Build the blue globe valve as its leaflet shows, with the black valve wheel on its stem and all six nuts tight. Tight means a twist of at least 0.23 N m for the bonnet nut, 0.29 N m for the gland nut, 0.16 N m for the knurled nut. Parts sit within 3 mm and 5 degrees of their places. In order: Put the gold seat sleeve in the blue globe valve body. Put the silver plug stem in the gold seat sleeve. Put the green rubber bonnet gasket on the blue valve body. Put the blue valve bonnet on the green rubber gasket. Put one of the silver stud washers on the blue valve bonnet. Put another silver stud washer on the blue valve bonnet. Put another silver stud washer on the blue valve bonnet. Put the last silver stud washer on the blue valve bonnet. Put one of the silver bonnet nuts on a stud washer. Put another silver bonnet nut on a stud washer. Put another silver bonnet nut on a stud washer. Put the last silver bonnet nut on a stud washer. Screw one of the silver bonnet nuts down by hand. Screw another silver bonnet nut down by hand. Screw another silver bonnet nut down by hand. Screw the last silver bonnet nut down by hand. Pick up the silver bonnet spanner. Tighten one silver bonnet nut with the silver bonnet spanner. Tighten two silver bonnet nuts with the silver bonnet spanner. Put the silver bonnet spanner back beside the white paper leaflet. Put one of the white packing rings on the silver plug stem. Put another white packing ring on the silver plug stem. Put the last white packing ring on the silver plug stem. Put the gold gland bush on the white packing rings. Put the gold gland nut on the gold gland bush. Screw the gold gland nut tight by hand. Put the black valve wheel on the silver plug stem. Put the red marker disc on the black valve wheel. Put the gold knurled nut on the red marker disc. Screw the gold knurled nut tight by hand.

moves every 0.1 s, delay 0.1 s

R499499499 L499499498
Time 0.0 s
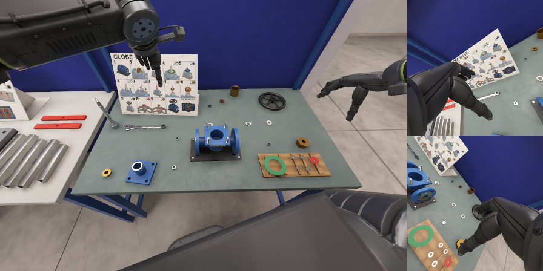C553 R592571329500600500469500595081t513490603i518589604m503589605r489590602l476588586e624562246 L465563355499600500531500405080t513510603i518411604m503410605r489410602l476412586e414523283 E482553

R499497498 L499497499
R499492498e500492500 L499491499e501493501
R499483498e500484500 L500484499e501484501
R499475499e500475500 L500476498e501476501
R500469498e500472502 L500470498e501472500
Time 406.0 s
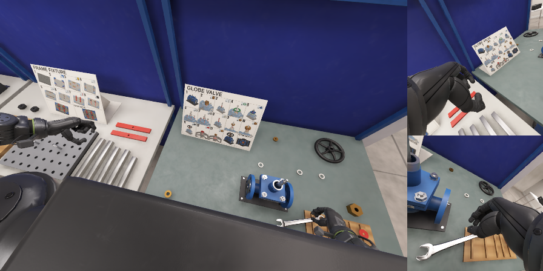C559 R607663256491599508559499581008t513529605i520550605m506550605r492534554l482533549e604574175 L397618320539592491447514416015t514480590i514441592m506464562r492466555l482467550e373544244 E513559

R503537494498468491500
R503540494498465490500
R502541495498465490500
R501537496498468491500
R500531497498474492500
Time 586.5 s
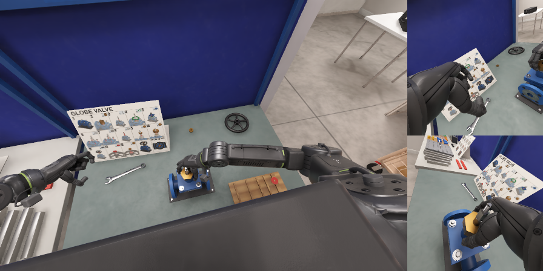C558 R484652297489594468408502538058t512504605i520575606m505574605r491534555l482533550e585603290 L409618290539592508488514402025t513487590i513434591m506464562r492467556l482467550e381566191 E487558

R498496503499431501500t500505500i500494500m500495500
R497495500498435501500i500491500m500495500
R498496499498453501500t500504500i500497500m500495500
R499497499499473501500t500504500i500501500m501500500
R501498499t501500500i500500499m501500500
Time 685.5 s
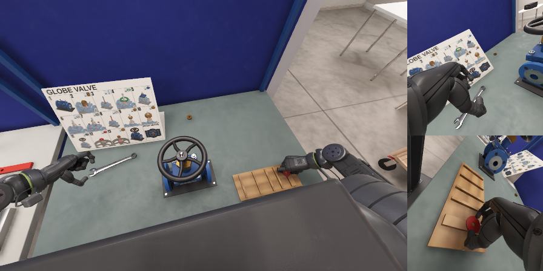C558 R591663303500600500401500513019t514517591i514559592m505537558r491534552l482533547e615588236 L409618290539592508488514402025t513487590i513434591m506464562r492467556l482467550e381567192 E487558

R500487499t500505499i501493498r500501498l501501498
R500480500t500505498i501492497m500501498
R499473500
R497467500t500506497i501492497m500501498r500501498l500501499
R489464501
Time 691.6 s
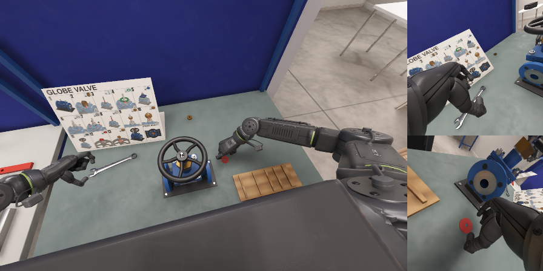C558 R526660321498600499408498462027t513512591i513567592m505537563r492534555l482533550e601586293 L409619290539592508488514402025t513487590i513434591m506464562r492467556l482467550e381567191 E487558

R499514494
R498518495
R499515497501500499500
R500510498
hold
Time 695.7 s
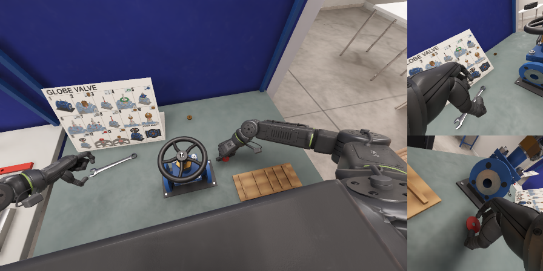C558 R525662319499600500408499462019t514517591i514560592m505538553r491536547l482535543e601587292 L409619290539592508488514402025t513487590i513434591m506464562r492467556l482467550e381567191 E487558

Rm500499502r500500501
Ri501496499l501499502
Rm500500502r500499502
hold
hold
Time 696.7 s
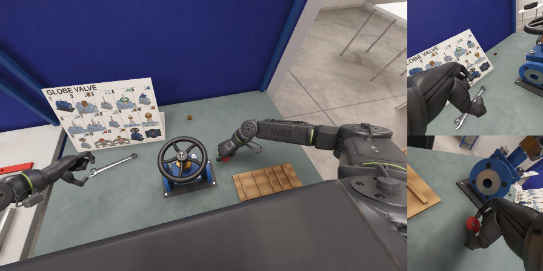C558 R525662319499600500408499462019t513517591i514560592m505537556r491535550l482534545e600583296 L409619290539592508488514402025t513487590i513434591m506464562r492467556l482467550e381567191 E487558

Re495480517
hold
Re497492507
hold
hold
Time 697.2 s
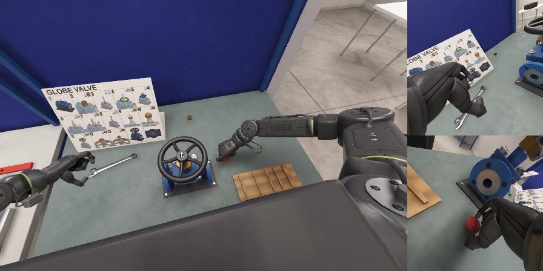C558 R525662319499600500408499462019t513517591i514560592m505537556r491535550l482534545e599576301 L409619290539592508488514402025t513487590i513434591m506464562r492467556l482467550e381567191 E487558

hold
hold
R500495499
R500490499
R501483499
R501478500
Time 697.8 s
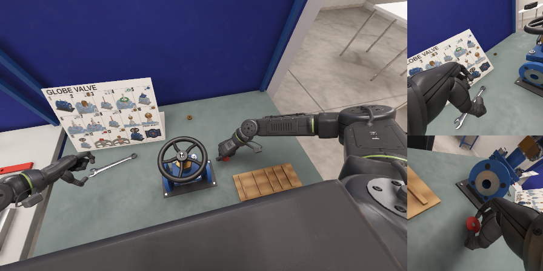C558 R525660319499600500408499462019t513517591i514560592m505537556r491535550l482534545e599575302 L409619290539592508488514402025t513487590i513434591m506464562r492467556l482467550e381567191 E487558

R501471500
R501466500
R501463499t500502499
R501461499t500503499i500495498e510481497
R501461499i500494498m500500499r500501499l500500499e509481497
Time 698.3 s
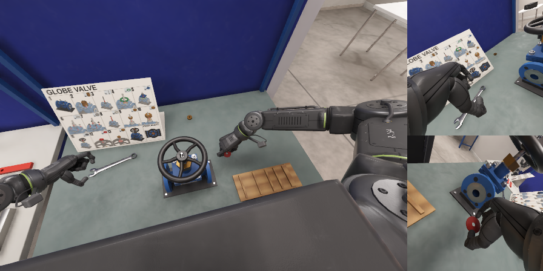C558 R525648319499600500408499462019t513517591i514560592m505537556r491535550l482534545e603569300 L409619290539592508488514402025t513487590i513434591m506464562r492467556l482467550e381567191 E487558

R500461499t501504499i501493498m500500498r500501498l500501499e508482497
R499461499t500505498i501493497
R499460498t500506498i501492497l500501499
R497461497m500501499r500500499
R495461495500499499500
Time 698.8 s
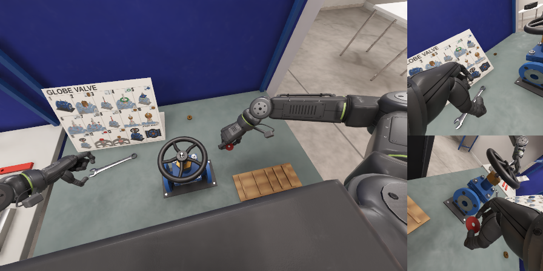C558 R525630319499600500408499462019t514517591i514559592m505537554r491536548l482535544e607561299 L409619290539592508488514402025t513487590i513434591m506464562r492467556l482467550e381567191 E487558

R491462493501498496500
R488464490502497494500
R484466488503497492500
R481468486504497492500e484485518
R479470483504497492500e479483521
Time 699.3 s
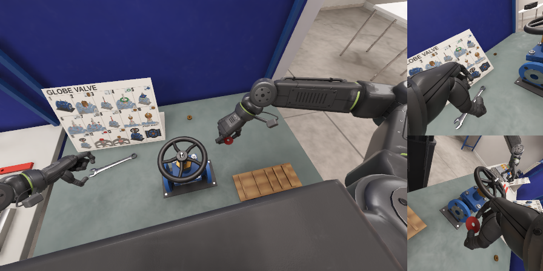C558 R521614316505600503409506459019t514517591i514559592m505538553r491536547l482535543e606556301 L409619290539592508488514402025t513487590i513434591m506464562r492467556l482467550e381567191 E487558

R477472482504497492500
R475475480504496491500
R473477480503496491500t499505498i501493497
R471480480503496492500t499503498i501495498
R470481481503497492500t499502499i501496499m500499501r500500501
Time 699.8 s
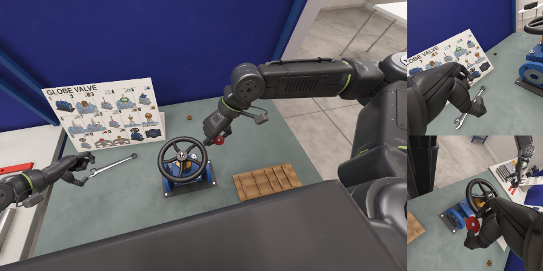C558 R511602309518598510413521455019t514517591i514559592m505538553r491536547l482535543e595549311 L409619290539592508488514402025t513487590i513434591m506464562r492467556l482467550e381567191 E487558

R468484481504497492500m500499502l501499501
R467487482504497492500m500499502r500499502e449482522
R467493484504497492500l501499502e447479518
R467498487504497493500e447475513
R470502489503497494500m500500501e451482509
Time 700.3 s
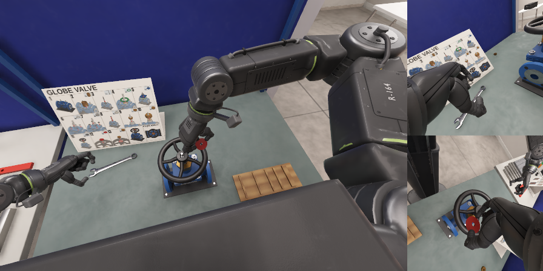C558 R497596302530594516419534453019t514517591i514560592m505537555r492535549l482534544e574541321 L409619290539592508488514402025t513487590i513434591m506464562r492467556l482467550e381567191 E487558

R474505492503497495500t499503499i500495498e455489505
R479508494502498496500i501494498m500500499r500501499l500501499
R483509495t500504498i501493497r500501498
R489510496501500499500t500505498m500500498l500500498
R494509497t500503498i501495498l500500499
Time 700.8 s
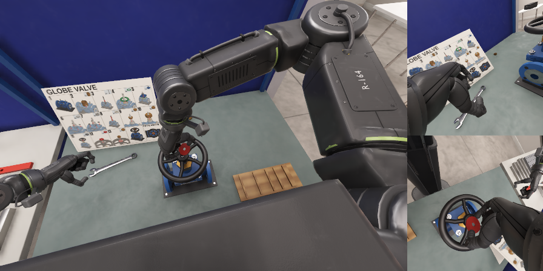C558 R486598299538590521424543451019t513517591i514560592m505537555r492536549l482535544e556536324 L410618290539592508488514402025t513487590i513434591m506464562r492467556l482467550e382567191 E487558

R498507498t500501499i501496499
Rm500500501r500500501l500500501
R501501499m500500502
hold
hold
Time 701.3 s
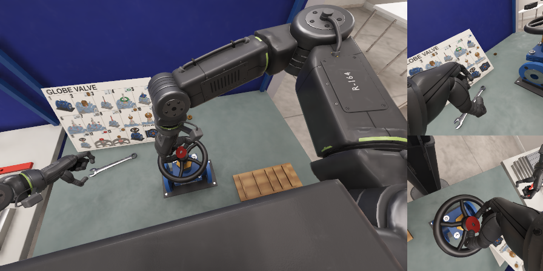C558 R483600298538590521424543452019t514517591i514560592m505537555r492536549l482534544e553537325 L409618290539592508488514402025t513487590i513434591m506464562r492467556l482467550e381567191 E487558

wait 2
R501501499500500501500
R501503499
R501504499500500502500
R501504499
R501504499
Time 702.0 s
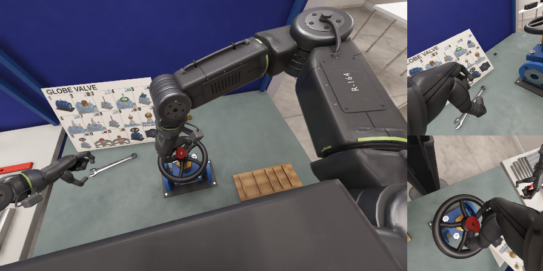C558 R483602298537591521423542452019t514517591i514560592m505537556r492536549l482534544e553538325 L409618290539592508488514402025t513487590i513434591m506464562r492467556l482467550e381567191 E487558

R501504499
R502503500
hold
R503501501
R503500500500499501500
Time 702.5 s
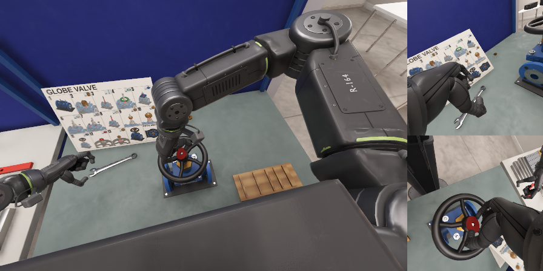C558 R483603298536591521423542452019t514517591i514560592m505537556r492536549l482534544e553539325 L409618290539592508488514402025t513487590i513434591m506464562r492467556l482467550e381567191 E487558

R503500500499500503500
R503500500497500505500
R503500500495500508500
R503500500494500511500
R503501500493500513500t499502499i500496498r500499501l501500501
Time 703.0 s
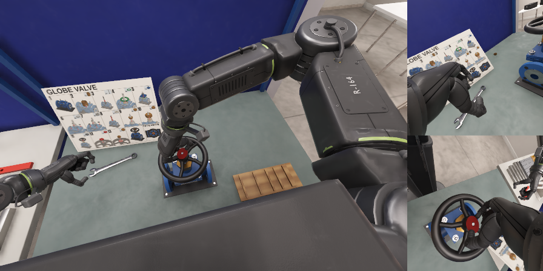C558 R484603298530594517421534450019t514517591i514560592m505537556r492536549l482534544e558541325 L410619290539592508488514402025t513487590i513434591m506464562r492467556l482467550e382567191 E487558

R503501501492500514500t499503499i500495498
R503501500491500514500i501494498m500500499r500500499l500500499
R502501500490500514500t500504499m500500498
R502502500490500514500t500505498i501493497r500501498e525519493
R502503500491500514500t500504499i501494498
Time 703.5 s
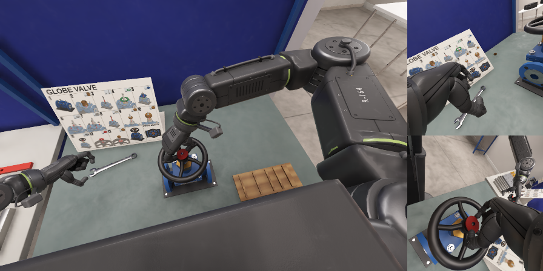C558 R483604298509599505416510447018t513517591i514559592m505537554r492535549l482534544e569549323 L409619290539592508488514402025t513487590i513434591m506464562r492467556l482467550e381567191 E487558

R502502499494500510500t500501499i500498499m500500501r500500501
Rt500499500i500501500l500500501
R501500499t500498500i500502500
Rt500497500i500503500
Rt498495500i499507500m500500503r500499502l501499502
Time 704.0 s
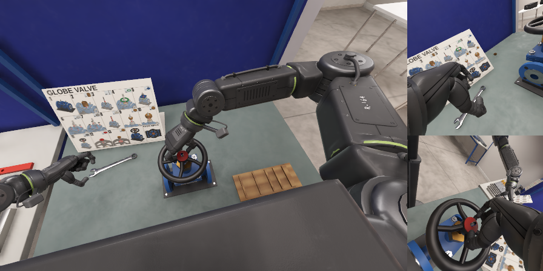C558 R483606298499600498416498446020t513516591i514561592m505537555r492535549l481534544e576555321 L409619290539592508488514402025t513487590i513434591m506464562r492467556l482467550e381567191 E487558

Rt500496500m500500505r500499504l501499502
Rt500498500m500500505r500499504
Ri500501500m500500504r500499504l500500501
Rr500500502l500500501
Rm500500502r500500502l500500501
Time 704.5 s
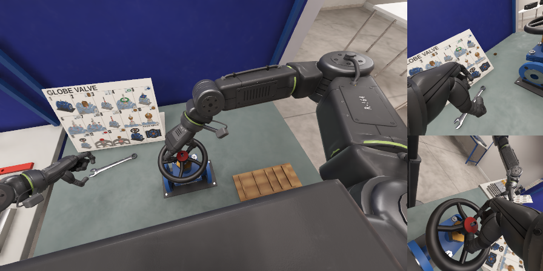C558 R483606298499600498416498446027t513512591i513567592m505537561r492534554l482533547e576555321 L409619290539592508488514402025t513487590i513434591m506464562r492467556l482467550e381567191 E487558

Rl500500501
Rl500500501
Rl500500501
R501499499l500499502
R501493499
R501487499
R501484499
R501484499
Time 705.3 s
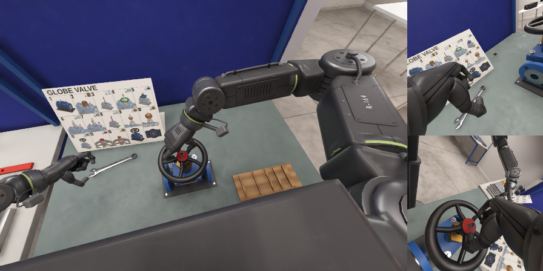C558 R483603298499600498416498446027t513512591i513567592m505537562r492534556l482532550e576554321 L409619290539592508488514402025t513487590i513434591m506464562r492467556l482467550e381567191 E487558

hold
hold
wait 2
Ri499501501
R501499499t501497506i499505508
Rt502489512i499513512
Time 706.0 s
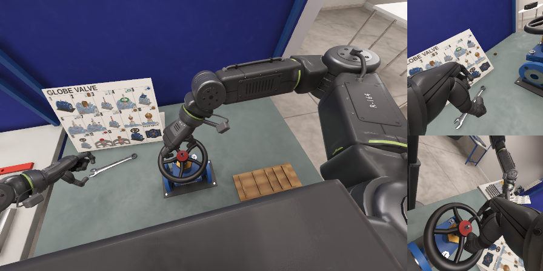C558 R483600298499600498416498446028t513512591i513568593m505537562r492534556l482532550e576552321 L409619290539592508488514402025t513487590i513434591m506464562r492467556l482467550e381567191 E487558

Rt502482512i500517510
Rt499482505i501513504
Rt498490501i501507500
Rt498495499
hold
hold
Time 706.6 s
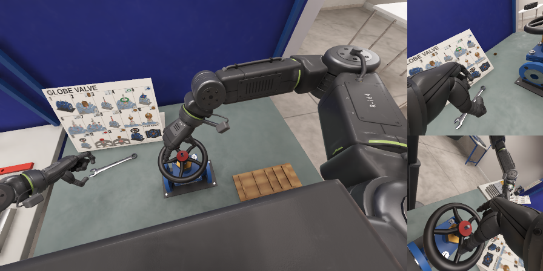C558 R483600298499600498416498446060t513490603i513589604m505537562r492534556l482532550e576552321 L409619290539592508488514402025t513487590i513434591m506464562r492467556l482467550e381567191 E487558

R499496512499507500500t500507501i500495501
R497493527498514501500t500512501i500490501
R495492543497521501500t500512501i500489501e506495498
R494496553497526501500t500512500i500488500e506496498
R495504559497529501500t500512500i500487500e503497499
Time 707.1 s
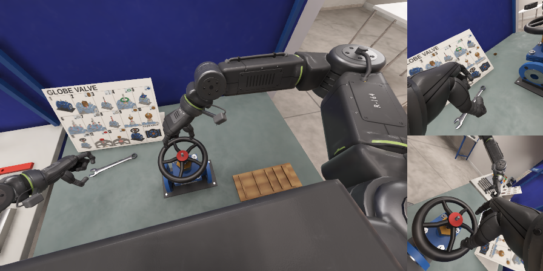C558 R481598308498600495408496462043t513502605i513577605m505537562r492534556l482532550e577551321 L409619290539592508488514402025t513487590i513434591m506464562r492467556l482467550e381567191 E487558

R497513560497530501500t500503500i500497500
R501523557497530501500t500508500i500493500m500500498r500500498l501501499
R503530554497530501500t500502500i500497500m500499500r499500500l501500500
R505536551497530501500t500502500m500500501r499500500
R505538550497530501500t500501500i500497500m500500501r500500501
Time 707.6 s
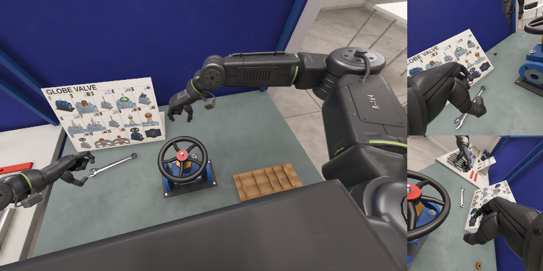C558 R480605333494599491400494506026t513512605i513566605m505536562r491534555l482533550e578552320 L409618290539592508488514402025t513487590i513434591m506464562r492467556l482467550e381567191 E487558

R505539549497531501500t500507499i500492499m500500499r500500499l500500499
R505539549497531501500t500501500i500498500m500500499r501500500l500501500e489514502
R505539549498531501500i500503500m500500501e485514503
R505539549498530501500m500500501r500500501l500500501
R506539549498530500500
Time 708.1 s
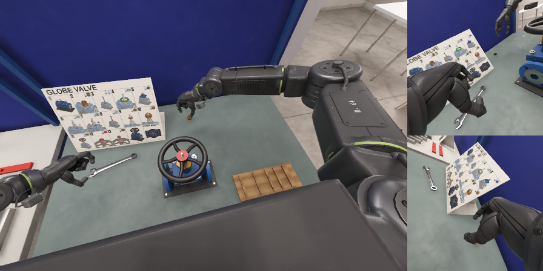C558 R482622356488599489414495551024t513514605i513564605m505536562r492534555l482533550e574559321 L409619290539592508488514402025t513487590i513434591m506464562r492467556l482467550e381567191 E487558

R506541548497530500500
R505543546497531501500
R504545542497530501500
R503545533498528501500
R503544524499524500500
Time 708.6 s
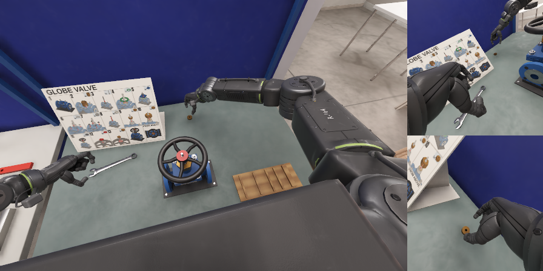C558 R484641376482598489445499583025t513513605i513566605m505536563r492534556l482533550e563570321 L409619290539592508488514402025t513487590i513434591m506464562r492467556l482467550e381567191 E487558

R502538514500517500500
R502529507e478517496
R501519502501504500500e485509497
R501510501
hold
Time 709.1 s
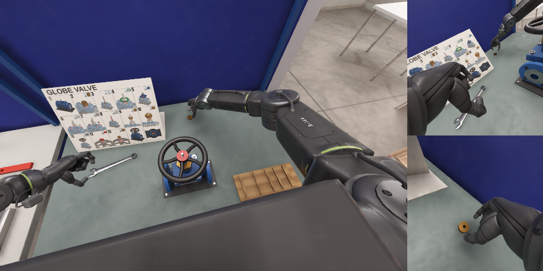C558 R484655382480598492461500592025t513513605i513566605m505536563r492534556l482533550e553579319 L409619290539592508488514402025t513487590i513434591m506464562r492467556l482467550e382567191 E487558

R501502499500500500500
R501500499
hold
R501499499
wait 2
R496508498
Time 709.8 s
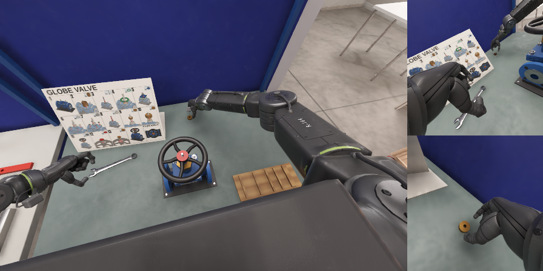C558 R484656382480598492462500592025t513513605i513566605m505536563r492534556l482533550e552579319 L409619290539592508488514402025t513487590i513434591m506464562r492467556l482467550e381567191 E487558

R492516498
R492519498
R496517499
R500511499
hold
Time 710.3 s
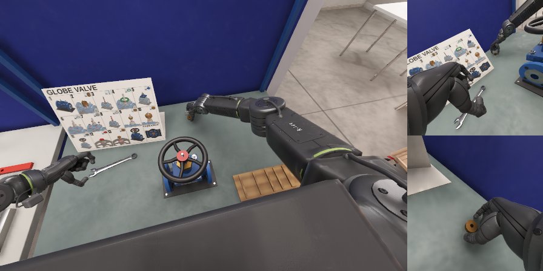C558 R481662382480598492461500592025t513513605i513566605m505536563r492534556l482533550e546583317 L409619290539592508488514402025t513487590i513434591m506464562r492467556l482467550e382567191 E487558

hold
hold
hold
Rt500504500i500497500
Rt500510500i500492500
Rt500513500i500489500
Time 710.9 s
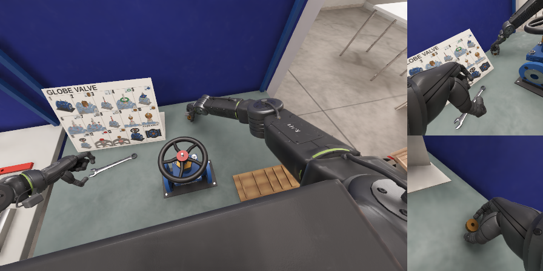C558 R482663382480598492462500592022t513515605i513564605m505536563r492534556l482533550e545584316 L409619290539592508488514402025t513487590i513434591m506464562r492467556l482467550e381567191 E487558

Rt500511500i500489500
Rt500503499i500497499r500500499
Rt501507497i502493498m500500498r500500498l500500498
Rt501510496i502491497m500500497r500500497l501500498
Rt501510497l501500498
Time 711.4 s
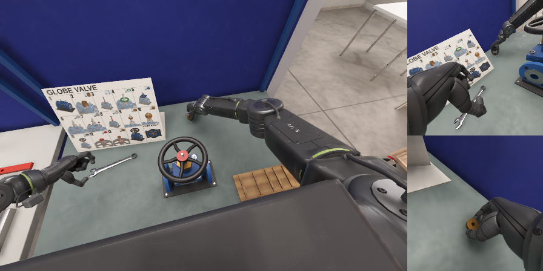C558 R482663382480598492462500592012t513522604i513557605m505536561r492534554l482533549e545584316 L409619290539592508488514402025t513487590i513434591m506464562r492467556l482467550e381567191 E487558

Rt501510498i501490498m500500497r500500498l501500498
Rr500500498
Rm500500497r500500498l500500498
Rr500500498l500500498
R501497499
R501491499i501490497m500500497r500500498l500501498
R501482499500499500500
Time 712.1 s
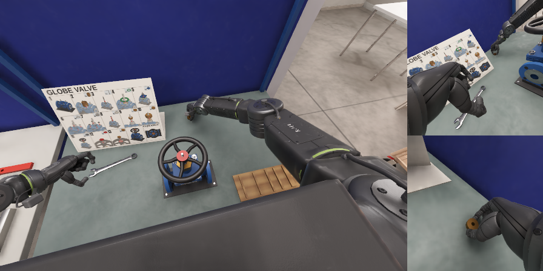C558 R481663382480598492462500592011t512523604i513557605m505536556r492533550l482533545e545584316 L409619290539592508488514402025t513487590i513434591m506464562r492467556l482467550e381567191 E487558

R502470498500493500500
R502461497500487500500m500501499r500501499l500501499
R501456490500481500500e525474511
R500455481500478500500
R500457472500477500500m500501499r500501499
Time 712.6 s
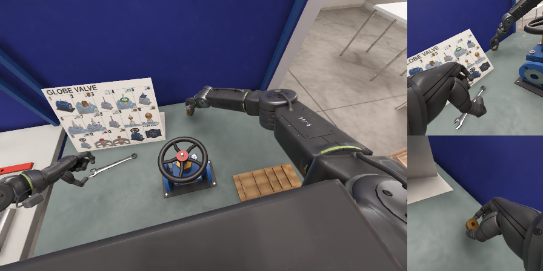C558 R481651381482598490450500587012t512523604i513557605m505537553r492534548l482535544e553577320 L409619290539592508488514402025t513487590i513434591m506464562r492467556l482467550e381567191 E487558

R500460466500477500500
R500462463499476500500
R500464461499476500500
R500465460499476500500r499501499
R500466460499476501500
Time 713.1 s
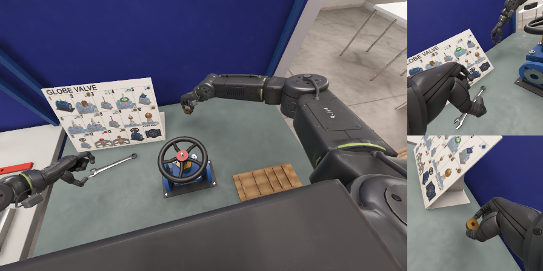C558 R481633367487598485424500565012t512523604i513557605m505538552r492535548l482535543e565568321 L409619290539592508488514402025t513487590i513434591m506464562r492467556l482467550e381567191 E487558

R499466460499476501500e514485500
R499467460499476500500e511486500
R499466460499477500500e509487500
R500466459499477500500e507489500
R500466459499477500500
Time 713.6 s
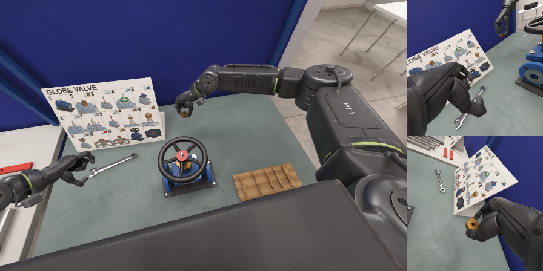C558 R480619350493598482406500534012t512523604i513557605m505538552r491536547l482535543e572562321 L409619290539592508488514402025t513487590i513434591m506464562r492467556l482467550e381567191 E487558

R500466460499476500500t503511498
R499466460499476500500
R499467460499476500500
R499468459499476500500t501511497
R500469458499476500500
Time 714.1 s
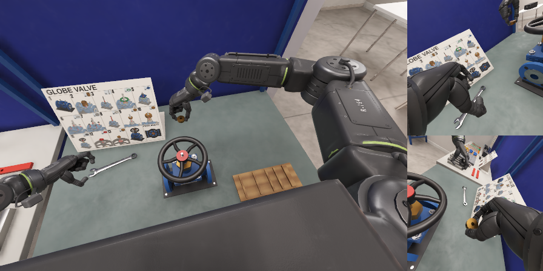C558 R480604333500598480400500500012t514523605i513557605m505538552r491536547l482535543e574557321 L409619290539592508488514402025t513487590i513434591m506464562r492467556l482467550e381567191 E487558

R502472456499477500500e493488503
R503476454499477500500
R505483452499477500500
R507491452499477500500
R508500456499480500500
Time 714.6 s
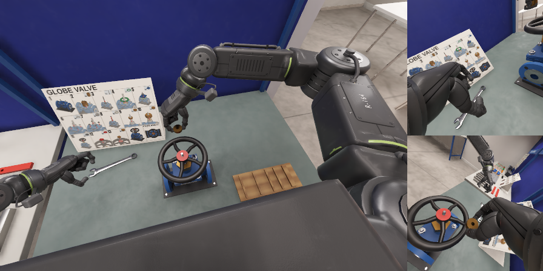C558 R481594314507598481406500466012t514523605i513557605m505538552r491536547l482535543e572553322 L409619290539592508488514402025t513487590i513434591m506464562r492467556l482467550e381567191 E487558

R508507463499484500500t500510497
R507511473499490500500
R505512482
R503510490
R502506495500499500500
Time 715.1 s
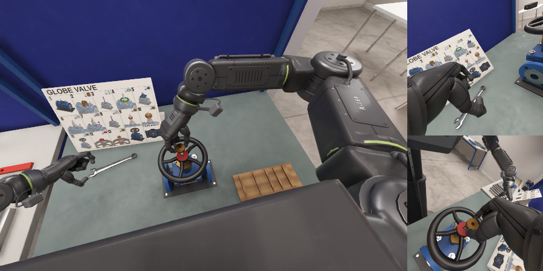C558 R483596299511598483415500447012t513523604i513557605m505538552r491536547l482535543e571556322 L409619290539592508488514402025t513487590i513434591m506464562r492467556l482467550e381567191 E487558

hold
hold
R502500499
Re501498500
hold
R501499499
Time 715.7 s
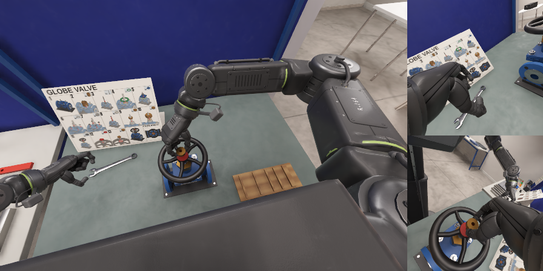C558 R484598298511598483416500446012t513523604i513557605m505538552r491536547l482535543e571557322 L409619290539592508488514402025t513487590i513434591m506464562r492467556l482467550e381567191 E487558

hold
hold
R501500499
R501503499
R501505500499500501500
R501506500
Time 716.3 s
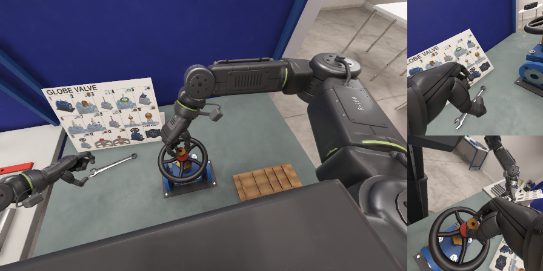C558 R484598298511598483416500446012t513523604i513557605m505538552r491536547l482535543e571556322 L409619290539592508488514402025t513487590i513434591m506464562r492467556l482467550e381567191 E487558

R502506500
R502506499
R501506499
hold
R501501499
